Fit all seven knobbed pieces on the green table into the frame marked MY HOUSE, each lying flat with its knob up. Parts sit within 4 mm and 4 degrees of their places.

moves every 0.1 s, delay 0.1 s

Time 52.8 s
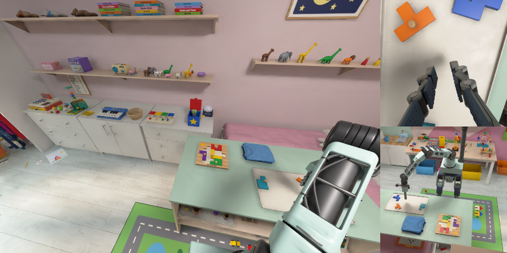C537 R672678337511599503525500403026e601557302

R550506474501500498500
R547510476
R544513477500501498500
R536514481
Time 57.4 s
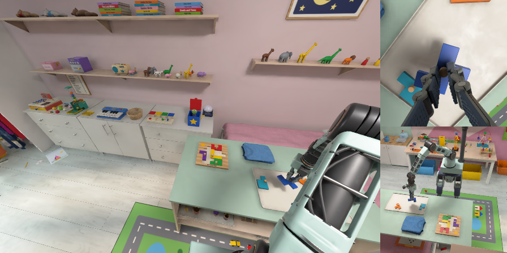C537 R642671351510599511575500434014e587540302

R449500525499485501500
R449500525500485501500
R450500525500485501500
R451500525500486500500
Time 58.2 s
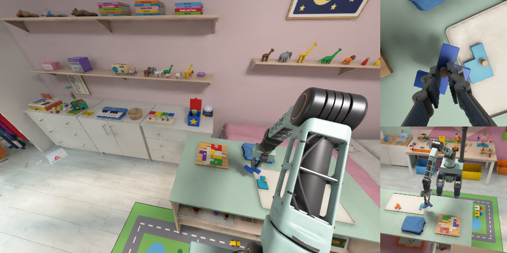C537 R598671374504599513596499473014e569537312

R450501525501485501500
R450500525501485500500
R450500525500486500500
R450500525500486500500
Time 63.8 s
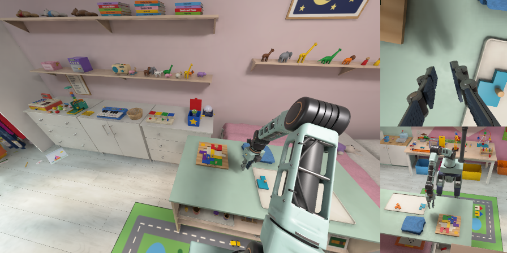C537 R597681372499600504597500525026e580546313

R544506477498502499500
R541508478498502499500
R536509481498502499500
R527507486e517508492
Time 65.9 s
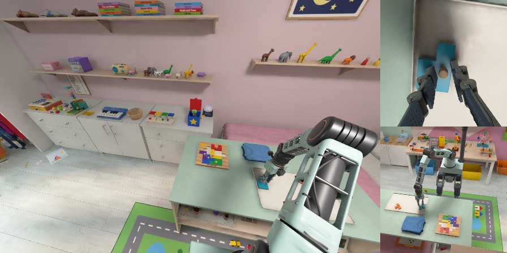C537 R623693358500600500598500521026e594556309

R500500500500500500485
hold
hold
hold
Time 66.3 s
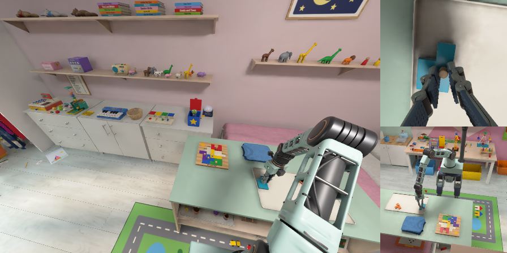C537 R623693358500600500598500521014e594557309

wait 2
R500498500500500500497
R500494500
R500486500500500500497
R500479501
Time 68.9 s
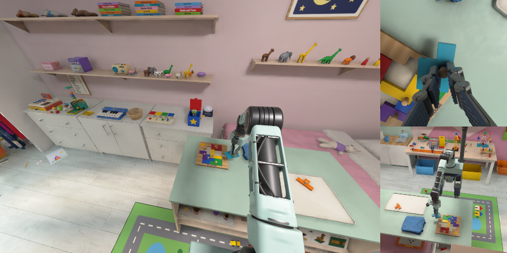C537 R576676402500600500556500417014e552560332

R474505524501519500500
R476509523501518500500
R479516520500515500500
R484520516500512500500
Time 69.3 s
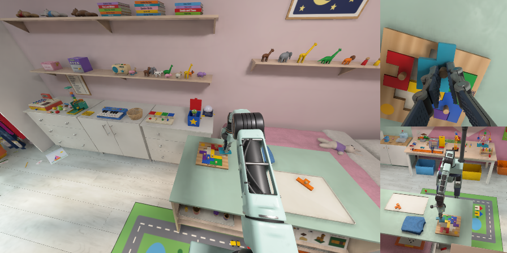C537 R565679412500600500531500405014e546571337

R489520510501508501500
R495516504501504500500
R499510501
R500505501
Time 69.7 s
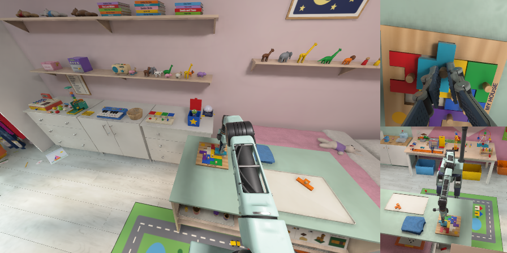C537 R561687416500600500520500402014e544579338

hold
R500500500
hold
hold
R500501500
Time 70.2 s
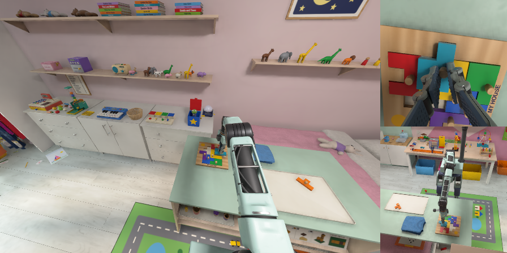C537 R561688416500600501521501402014e544579338

R499502499
R499503499
R499503500
R500504500
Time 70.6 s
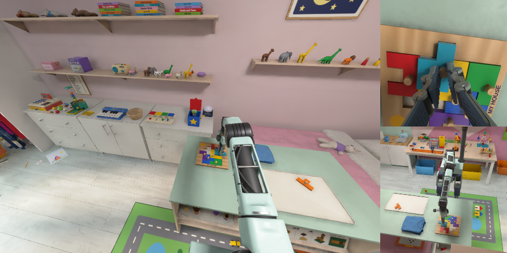C537 R561689416500600501521501402014e544580339

R500504500
R500504500
R500504500
R500504500
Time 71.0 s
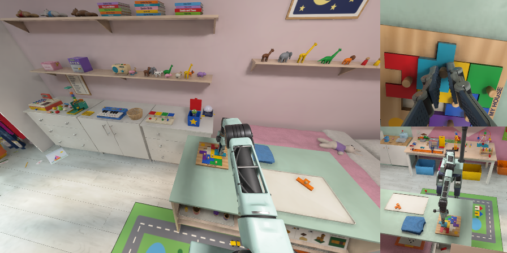C537 R561691416500600501521501402014e544581339

R500504500
R500504500
R500504500
hold
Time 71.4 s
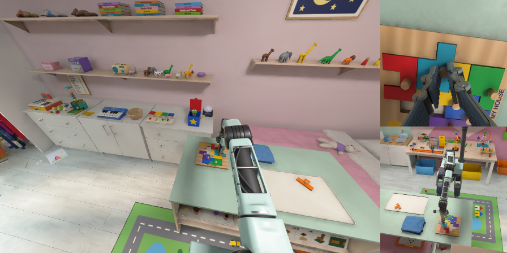C537 R561693416500600501521500402014e544583339

R500501500
hold
hold
R500501500500500500512
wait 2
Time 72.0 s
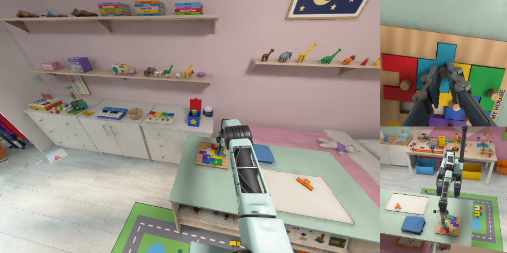C537 R561693416500600501521501402021e544583339

hold
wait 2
R500499500
R500497500
R500493500
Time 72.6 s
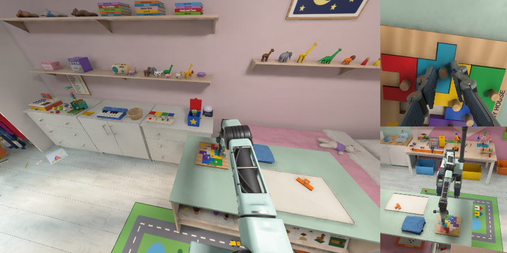C537 R561693416500600501521501402026e544582339

R501488500
R506482497
R515477493
R526478488500500499500
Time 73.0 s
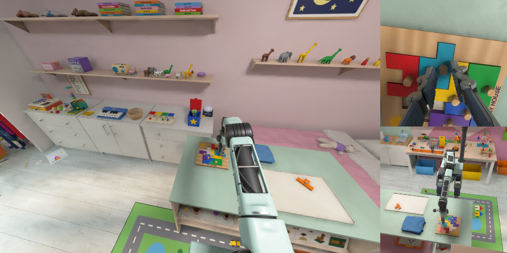C537 R562687415501600501521501402026e545575337

R536483483500501498500
R544489479500502497500
R547495478
R548498477500501498500
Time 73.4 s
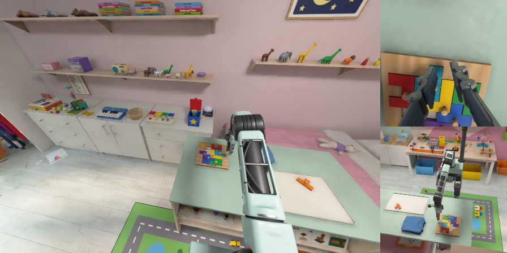C537 R579680407504600502519501402026e552566334

R550500476500501497500
R548500477500501497500
R547500478500502497500
R549500477500502497500
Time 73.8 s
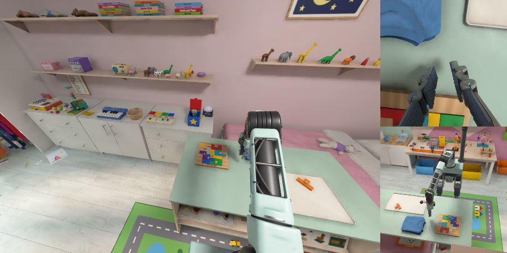C537 R600680397507600502518501402026e561562330

R549500476500501497500
R548499478501501497500
R547500478500501497500
R548500477500501497500
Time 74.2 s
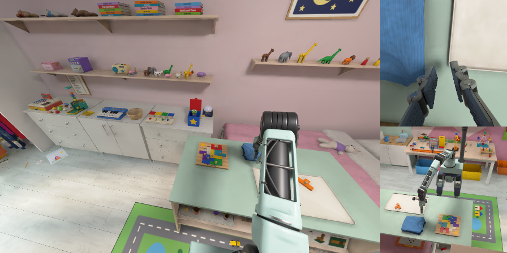C537 R622680387511599502516501401026e571561327

R548500477500502497500
R548500477500502497500
R549500477501501497500
R548500477501501497500
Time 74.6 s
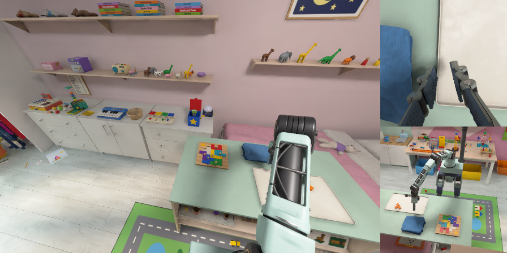C537 R643680376515599502513500401026e582563322

R548500477500501497500
R549502478500501497500
R549504477500502497500
R547507478500502497500
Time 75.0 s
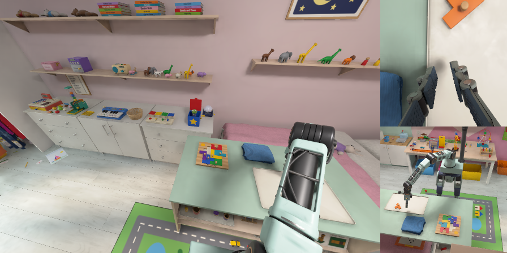C537 R664680366519598502512500401026e592568317

R546509478501501497500
R540510481501501497500
R530509486
R519506492500500498500
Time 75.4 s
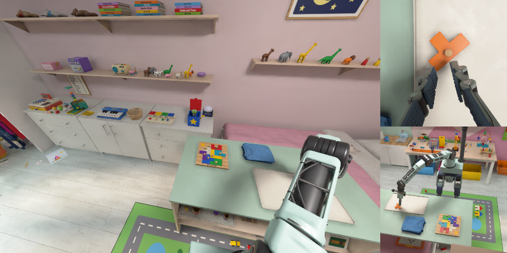C537 R683684357523597502510500400026e602578312

R509504496
R503501499
R501500500
hold
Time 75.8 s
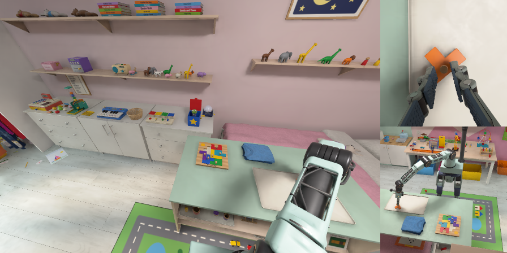C537 R687686355524597502510500400026e603580311

hold
R500501500
R500503500
R500507500
R500511500
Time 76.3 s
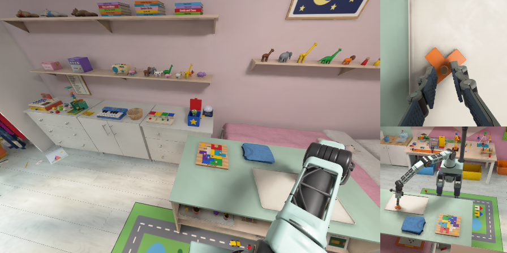C537 R687686355524597502510500400026e603581311

R500513500
R500512501
R500508501
R500505500
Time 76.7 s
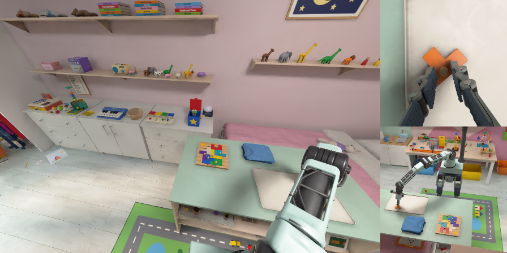C537 R687692356524597502510500400026e604585311

hold
R500500500
R500500500500501500485
hold
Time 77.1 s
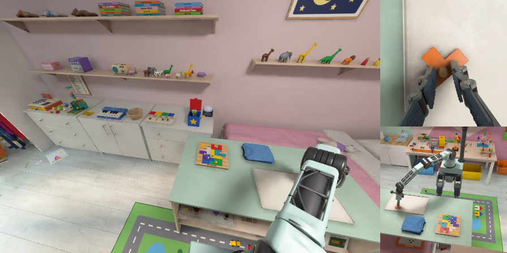C537 R687692355524597502509500400026e604586311

hold
hold
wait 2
R500498500500500500496
R500494500
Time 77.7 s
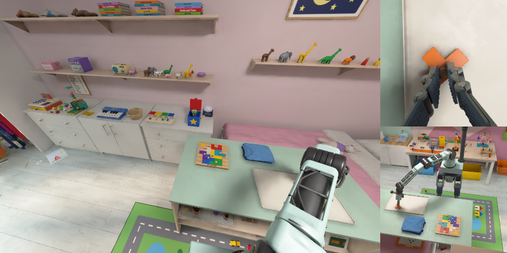C537 R687692355524597502509500400014e604586311

R499485500
R498476501500499500500
R494468502500497500500
R489465505500495500500
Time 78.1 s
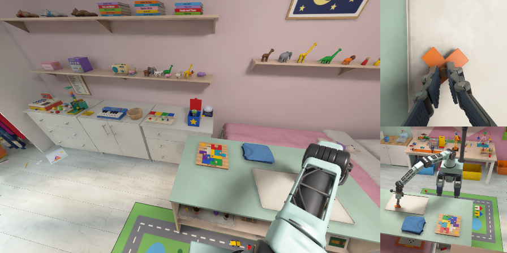C537 R686685356524597503510500401014e602577311

R479470510500490500500
R470478515499486500500
R464488517499484501500
R461495519500482501500
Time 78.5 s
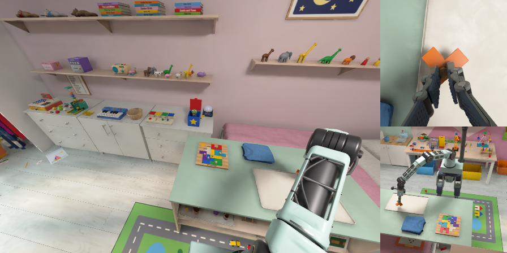C537 R676673361524597507527500404014e595562312

R461499519500481500500
R460499520500481500500
R460500520500482501500
R460500519500482501500
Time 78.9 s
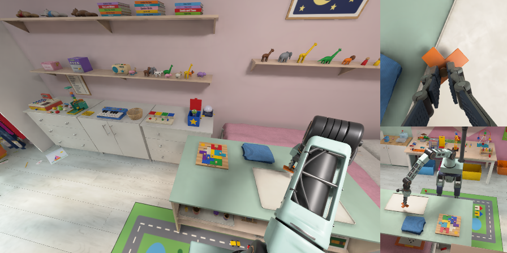C537 R659672369521597513553500415014e589554312

R461500519499481500500
R461500519500481500500
R459501520500481501500
R461500519500482501500
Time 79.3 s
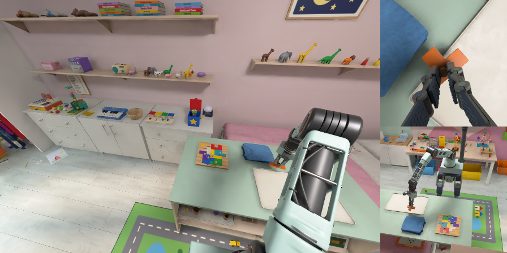C537 R641672378517597518575499433014e585550313

R461500519500482501500
R460500519500481500500
R460500519500481500500
R460499519500482500500
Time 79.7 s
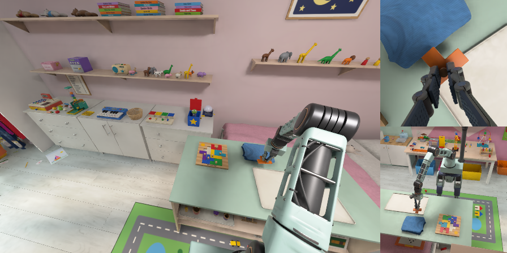C537 R624673386511597522590499457014e581548314

R460499520500482501500
R460500519500481501500
R460501519500481501500
R461500519500482500500
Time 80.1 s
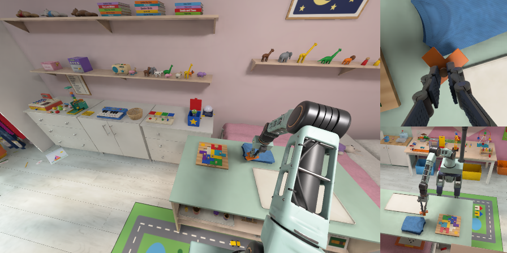C537 R606672395504597523599500484014e578548316

R460500519501482500500
R460500518501482500500
R460500519500481500500
R461500519500481500500
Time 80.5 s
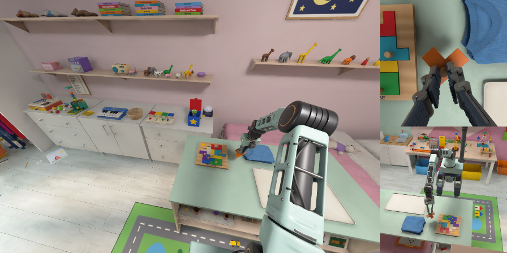C537 R588672403497597524599500512014e574551320

R461500519500482500500
R460500519500482501500
R460500519500481500500
R461500519501481500500
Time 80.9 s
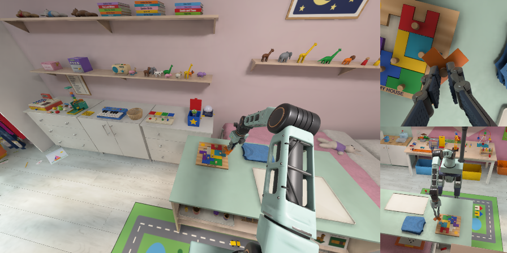C537 R571672412491597522592500539014e570556325

R460500519501481500500
R460502519500482500500
R460507519500482500500
R463513518501483500500
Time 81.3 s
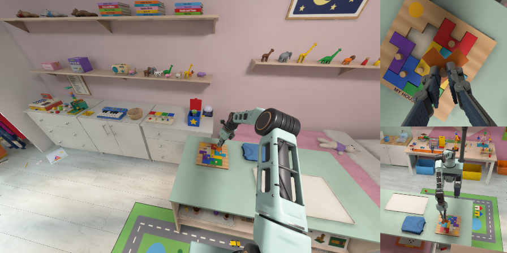C537 R554673420485597518577500564014e564565331

R468520515501485501500
R475525511501489501500
R485525507501493500500
R493520504
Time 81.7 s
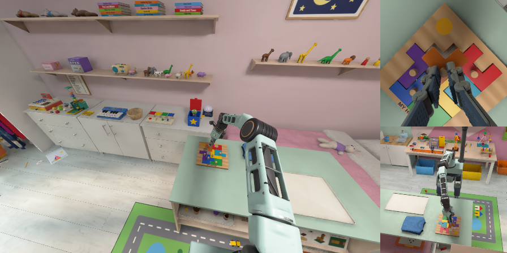C537 R541682426481597515562500578014e558579336

R498512502500499500500
R500506500
R500502500
hold
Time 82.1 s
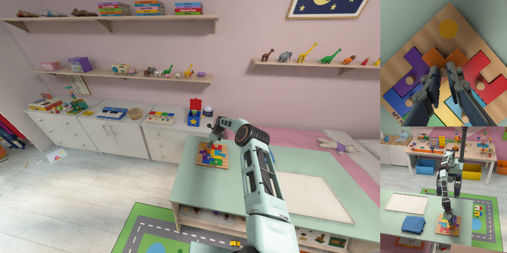C537 R540687427481597515561500579014e557582337

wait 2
R501501499
R502503499
R502504499
R501505500
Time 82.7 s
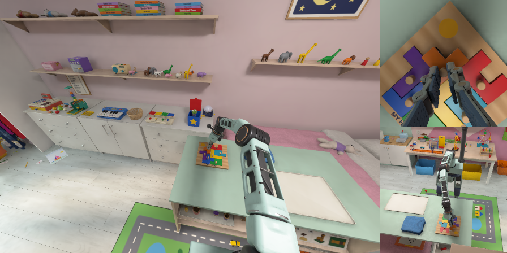C537 R540688427481597515561500579014e558583337

R500506500
R500506500
R500505499
R500504500
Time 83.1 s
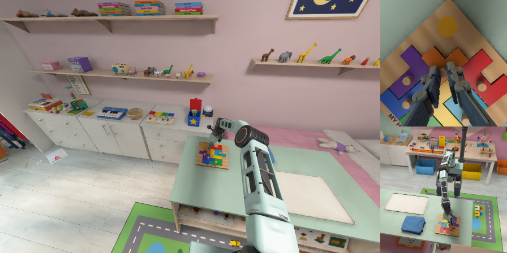C537 R541690427481597515561500579014e557585337

R500504500
R500504500
hold
hold
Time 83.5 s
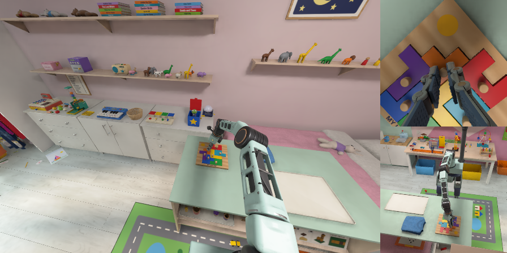C537 R540692427481597515561500579014e557586337

R500501500500500500512
hold
hold
hold
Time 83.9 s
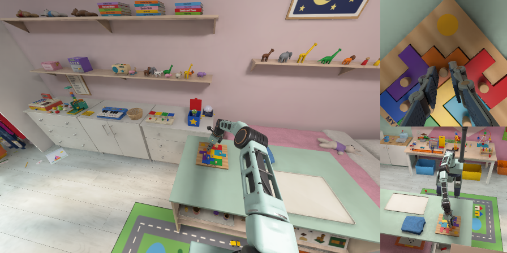C537 R540692426481597515561500579026e557586337

R500498500
R500496500
R500490500
R500482500
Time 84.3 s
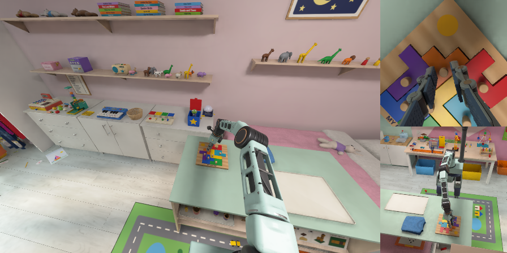C537 R540691426481597515561500579026e557584337

R502473497499500499540
R506466492498500498540
R511462484497500496540
R517462476496500495540
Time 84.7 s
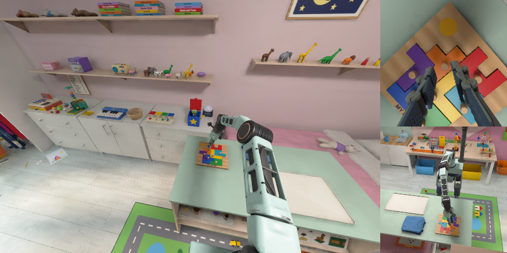C537 R542678424483598513561499579039e559571334

R521465471494500494540e507462485
R523466469493500493540e505465484
R522470470494500492540
R520477472494500493540
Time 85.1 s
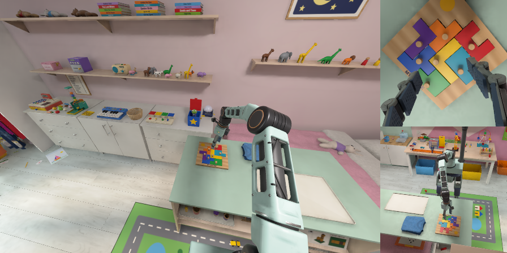C537 R551663411493600506561499579094e560554327

R516485478495500495537
R510493488496500497500
R504498495
R501501498499500499500
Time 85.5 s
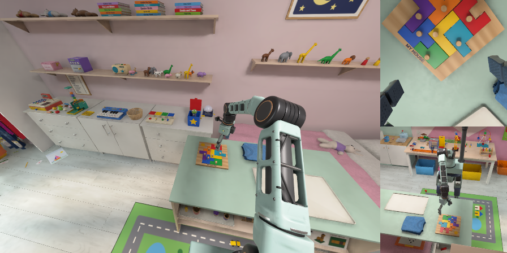C537 R557657404500600501561500579138e560549324

hold
hold
hold
hold
